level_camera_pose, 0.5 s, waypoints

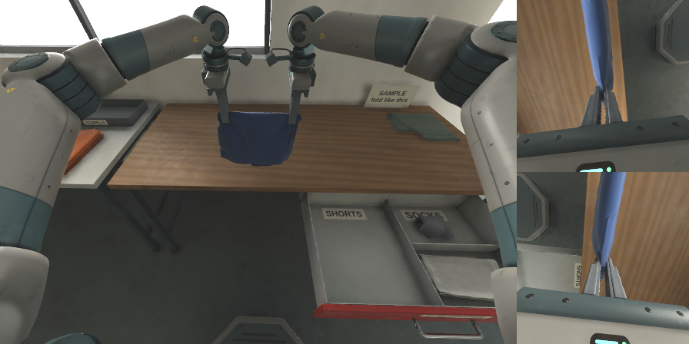R 114 348 586, 0 99 11, 4 -11 99, 10. L -113 348 595, 0 99 10, -3 10 -99, 8. Base. Head 2 46. Camera 1445, 0 72 69, 100 0 0
R529587397500599511504489599010 L472587399500599510497510401008 B500500500 E500500

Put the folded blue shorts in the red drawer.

R528587397500599511504489599006 L471587399501599510497510401005 B480476501 E501500
